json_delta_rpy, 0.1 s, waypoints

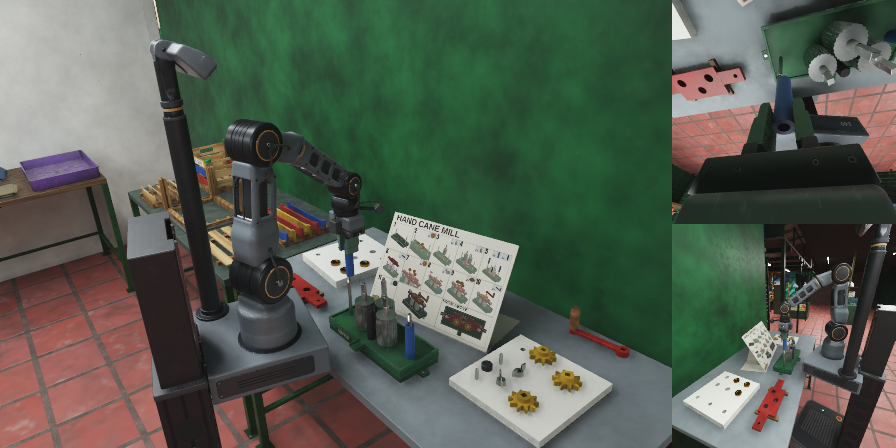R 336 156 265, 0 0 -100, 26 -97 0, 23. Base. Camera -99 -1101 918, 28 87 -40, 94 -33 -7

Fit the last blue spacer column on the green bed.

{"arm": {"position": {"x": -1.8, "y": 7.0, "z": -6.0}, "rotation": {"roll": 0.1, "pitch": -0.2, "yaw": -0.2}, "grip": 0.12}}
